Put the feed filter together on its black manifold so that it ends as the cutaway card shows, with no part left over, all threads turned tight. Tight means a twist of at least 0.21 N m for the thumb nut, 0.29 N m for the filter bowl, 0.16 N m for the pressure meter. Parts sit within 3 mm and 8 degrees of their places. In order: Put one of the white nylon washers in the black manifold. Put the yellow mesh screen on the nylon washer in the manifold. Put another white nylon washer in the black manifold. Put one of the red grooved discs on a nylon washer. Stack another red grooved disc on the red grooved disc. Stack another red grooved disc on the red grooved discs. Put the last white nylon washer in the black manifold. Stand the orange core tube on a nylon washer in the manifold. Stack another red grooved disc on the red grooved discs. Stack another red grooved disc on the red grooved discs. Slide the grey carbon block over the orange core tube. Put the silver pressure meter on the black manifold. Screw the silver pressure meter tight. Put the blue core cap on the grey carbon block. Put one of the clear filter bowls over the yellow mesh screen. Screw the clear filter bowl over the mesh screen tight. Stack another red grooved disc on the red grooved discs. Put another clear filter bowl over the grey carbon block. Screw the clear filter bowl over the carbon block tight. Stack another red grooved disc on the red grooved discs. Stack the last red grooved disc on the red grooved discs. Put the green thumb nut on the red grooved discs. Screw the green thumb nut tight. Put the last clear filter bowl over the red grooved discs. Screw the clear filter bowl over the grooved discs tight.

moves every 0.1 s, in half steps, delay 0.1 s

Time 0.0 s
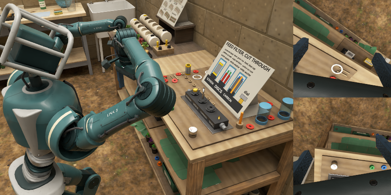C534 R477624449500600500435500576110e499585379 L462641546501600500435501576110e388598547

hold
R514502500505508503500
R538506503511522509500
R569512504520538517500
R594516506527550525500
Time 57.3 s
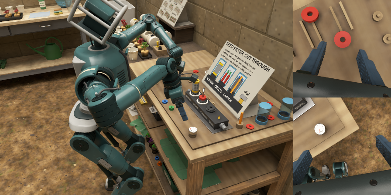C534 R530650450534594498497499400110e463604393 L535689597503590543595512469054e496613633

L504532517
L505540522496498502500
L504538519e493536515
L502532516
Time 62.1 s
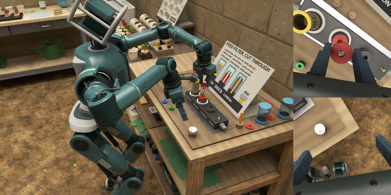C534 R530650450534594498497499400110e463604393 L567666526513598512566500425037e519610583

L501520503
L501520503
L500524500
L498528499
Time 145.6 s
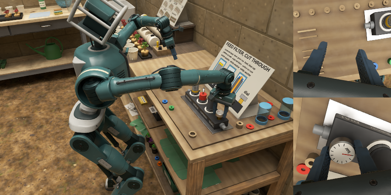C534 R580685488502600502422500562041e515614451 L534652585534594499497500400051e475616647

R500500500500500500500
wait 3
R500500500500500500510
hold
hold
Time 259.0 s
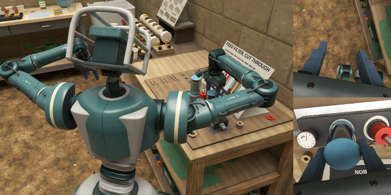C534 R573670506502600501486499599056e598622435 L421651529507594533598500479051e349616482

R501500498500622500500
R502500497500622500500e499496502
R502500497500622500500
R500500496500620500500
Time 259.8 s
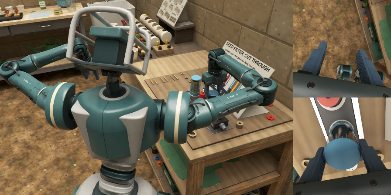C534 R573670507501600499600499508056e597621436 L421652529507594533598500479051e349616482

R498500492497622501500e500492496
R497500493499622502500
R495500492499622502500
R495500492499622502500
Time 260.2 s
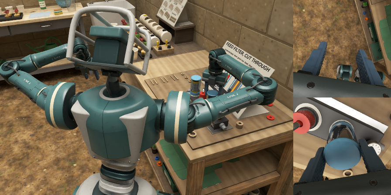C534 R574670507500600499569499428056e597620436 L421651529507594533598500478051e349616482

R494500494499616502500
R494500494499596502500
R494500494501574503500
R495500497501566503500e500494496
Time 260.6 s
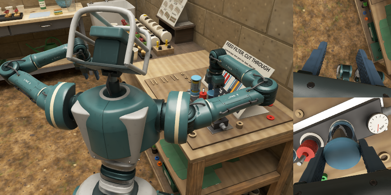C534 R573670506499600499507499400056e597621435 L421651529507594533598500479051e349616482

R498500496499564502500
R499500497497542501500
hold
hold
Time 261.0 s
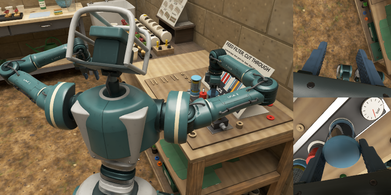C534 R573670506498600500479500402057e597620435 L421651529507594533598500479051e349616482

hold
R500500500500500500500
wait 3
R501500498500500500512
hold
hold
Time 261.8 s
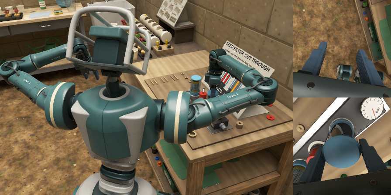C534 R573670506498600500479499402068e597620435 L421651529507594533598500479051e349616482

hold
hold
hold
R504476498500504500500
R512450493498502499500
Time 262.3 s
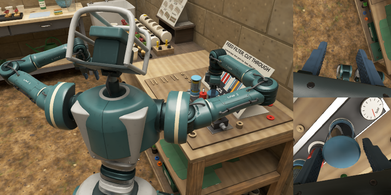C534 R573669506498600500478499402068e597620435 L421651529507594533598500479051e349616482

R536432485502492494500
R562430478505476489500
R592452469506462483500
R609482461508452477500
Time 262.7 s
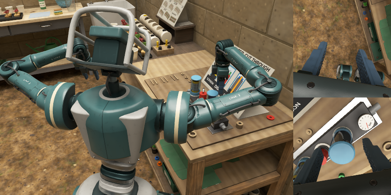C534 R585656501505600503493503400068e599618428 L421651529507594533598500479051e349616482

R615512458509448475500
R613528458511450476500
R609544461509448475500
R604556465510444473500
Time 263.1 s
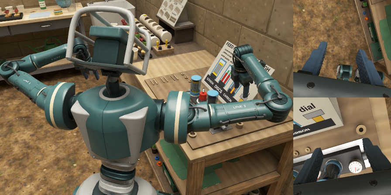C534 R611663492521596516536508407068e601626411 L421651529507594533598500479051e349616482

R597568467510444473500
R589574469510446473500
R589578476510444473500
R589576488511446476500e486522455
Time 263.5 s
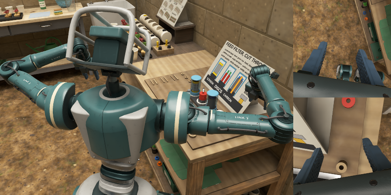C534 R628676486528591531567505426068e599632395 L421651529507594533598500479051e349616482

R588570511507460481500
R580556535506476487500
R557536544
R539518539501496498500
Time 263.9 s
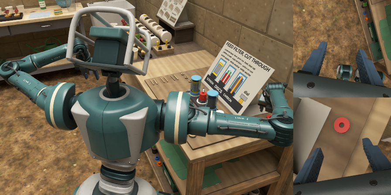C534 R645688491529587540581500441068e600632400 L421651529507594533598500479051e349616482

R519506526
R505502510
hold
hold
hold
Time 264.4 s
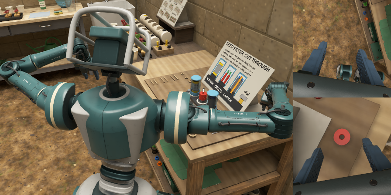C534 R647689494529587541581500442068e600631404 L421651529507594533598500479051e349616482

R505516510500504500485
R510532518500508500500
R512542522500510500500
R513540520500510500500
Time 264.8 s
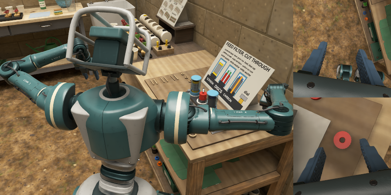C534 R649694497531587539578500438053e601631409 L421651529507594533598500479051e349616482

R511534519e502496534
R509528515e502496527
R508524510e500498522
R509522508e500502519
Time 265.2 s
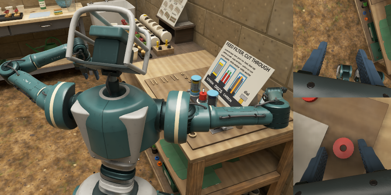C534 R651701501532587539577500436053e601631415 L421651529507594533598500479051e349616482

R506512506e501502510
Re501500503
R500500500
hold
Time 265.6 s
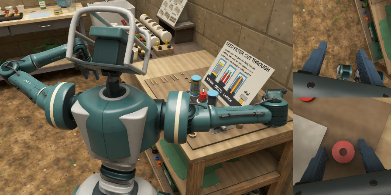C534 R652702501532587539577500436053e601631417 L421651529507594533598500479051e349616482

R500500500500500500476
hold
hold
hold
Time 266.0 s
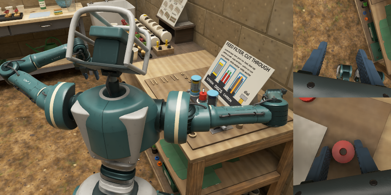C534 R652702501532587539577500436036e601631417 L421651529507594533598500479051e349616482

hold
hold
R500500500500500500493
R500500500500500500504
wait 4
R498476496
R492450490
R480422475
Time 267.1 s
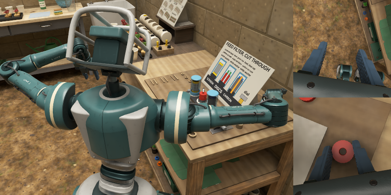C534 R651697500532587539577500436035e601630414 L421651529507594533598500479051e349616482

R469408463
R464394456
R460392455500502500500
R448394462
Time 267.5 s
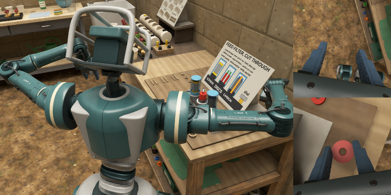C534 R645679493532586539577500436035e600631400 L421651529507594533598500479051e349616482

R435402475
R416422501500504500500
R401448529500510500500
R393476552499512502500
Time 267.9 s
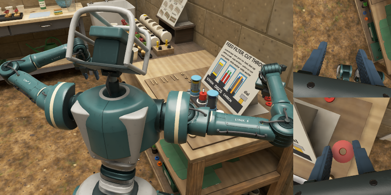C534 R627660491534586538574500433035e599631397 L421651529507594533598500479051e349616482

R391492563499512502500
R391500566499510502500e505466577
R392500564499510502500e502460582
R391498566499510502500e496456590
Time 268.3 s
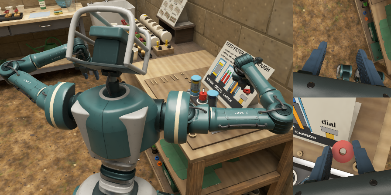C534 R608659503536586535569500428035e601624413 L421651529507594533598500479051e349616482

R392498564500512500500
R394498565500512500500
R395502563501512503500
R402508560501510503500
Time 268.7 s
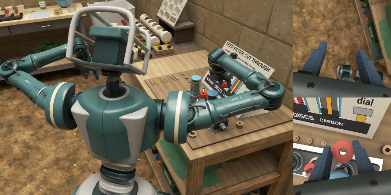C534 R585658516540586531562499422035e597617435 L421651529507594533598500479051e349616482

R410516554500510500500e458476594
R435526539500506500500e467486567
R462532523
R485524509
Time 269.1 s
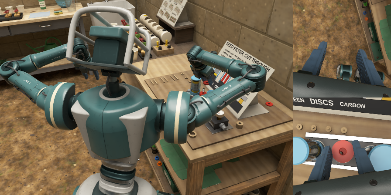C534 R569662526542586529558499418035e590614450 L420652529507594533598500479051e349616482

hold
hold
hold
R501506498
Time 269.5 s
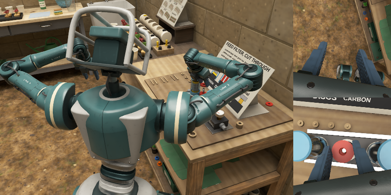C534 R568664527541586529558500418035e590614450 L421651529507594533598500479051e349616482

R503514499
R502520501
R502520501
R500522500
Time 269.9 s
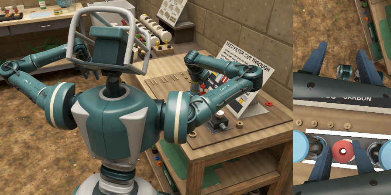C534 R568668527541586529558500418035e590616451 L421651529507594533598500479051e349616482

R499526497
R498532499
R500534500
R500530500
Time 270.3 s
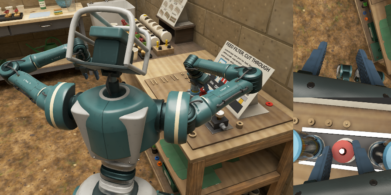C534 R568675527541586529558500418035e590619451 L421651529507594533598500479051e349616482

R500522500
R500512500
hold
R500504500499500502500
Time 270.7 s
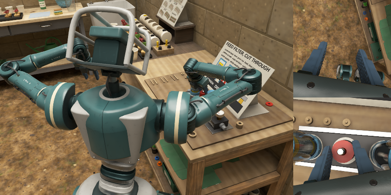C534 R568677527542586529558500418035e590620452 L421651529507594533598500479051e349616482

hold
R500504500499500502514
hold
hold
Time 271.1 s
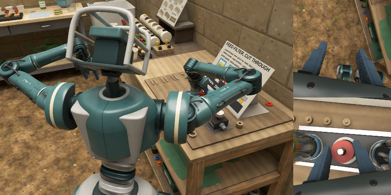C534 R568677527541587529558500418047e590620451 L421651529507594533598500479051e349616482

hold
hold
hold
R500472500501500498504
R504442498
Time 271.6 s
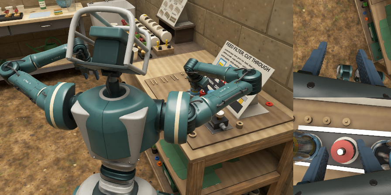C534 R568676527541587529558500418053e590619451 L421651529507594533598500479051e349616482

R515414488e506466475
R532406473501498498500e516464453
R557422449505490496500
R582456429509480494500
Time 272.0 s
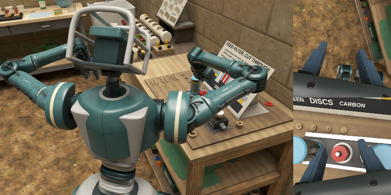C534 R577657519541585533562501421053e594614441 L420652529507594533598500479051e349616482

R597484420510478492500
R600500422510480492500
R603506428508480491500
R612506437508480491500
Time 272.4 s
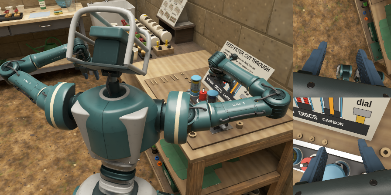C534 R595657505539581544572503431053e601625411 L421651529507594533598500478051e349616482

R618506450510480492500
R621506459511480490500
R626504467511478490500
R629502474511478490500e484528454
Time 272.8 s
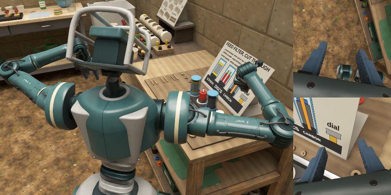C534 R620658496536575556582503443053e597635391 L421651529507594533598500479051e349616482

R630504479508480491500e491522477
R628506482508480491500
R627508487510480492500
R623518494510480492500
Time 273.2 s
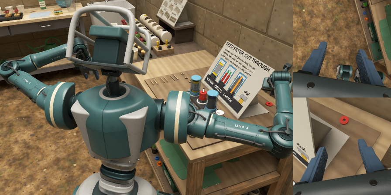C534 R647659491530569566590502456053e597637389 L421651529507594533598500479051e349616482

R602542523507482493500
R572568551506486494500
R531584574
R496592583501498498500
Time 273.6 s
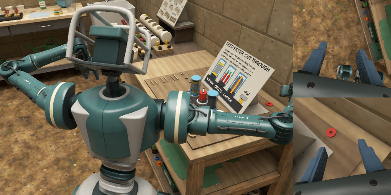C534 R663671500526564572594501466053e600631403 L421651529507594533598500479051e349616482

R477592587
R473588583
R477572566
R481552547
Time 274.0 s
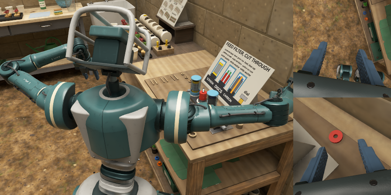C534 R660688516526564573594500466053e601630419 L421651529507594533598500479051e349616482

R490528527
hold
R497502501
hold
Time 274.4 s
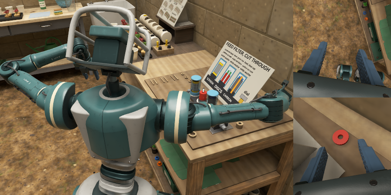C534 R658691519526564573594500466053e600632423 L421651529507594533598500479051e349616482

R500502504498502499500
R501512517498508499500
R504522531499516502500
R507530538499522502500
